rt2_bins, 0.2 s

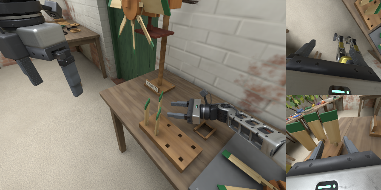R 557 43 115, 4 96 -27, 100 -4 1, 64. L 278 294 376, 0 0 -100, 0 -100 0, 110. Base. Camera 120 29 539, 73 26 -63, 34 -94 0

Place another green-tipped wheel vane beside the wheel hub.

0 129 131 128 129 128 126 107 128 128 128 128 128 128 0 128 128 128
